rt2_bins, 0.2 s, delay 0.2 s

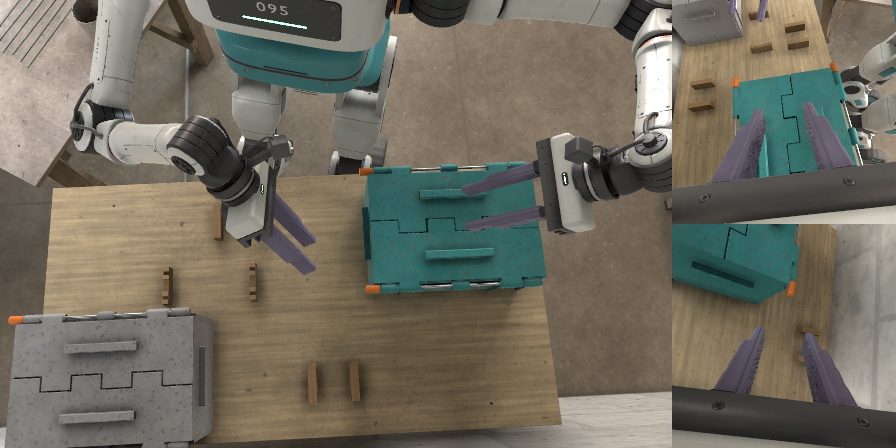R 463 109 231, 29 57 -77, 86 20 47, 46. L 351 354 278, 17 -68 -71, -97 -23 -1, 46. Base. Camera 613 185 1074, -24 -4 -97, -20 98 0

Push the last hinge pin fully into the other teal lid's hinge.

1 128 128 128 128 128 128 163 128 128 128 128 128 128 163 128 128 128
